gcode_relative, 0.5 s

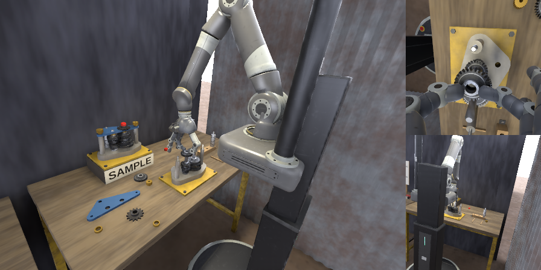R 393 60 165, -14 0 -99, 99 2 -14, 20, tips 0 -26 158, 30 94 177, 0 18 160, -30 95 176. Base. Camera -159 665 589, 56 -74 -37, -77 -63 9

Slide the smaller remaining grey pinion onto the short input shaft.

G91 G1 X-0.7 Y0.2 Z-37.7 A0.0 B0.0 C0.0 S4.9
M100 (thumb) 0.0 0.9 -1.6
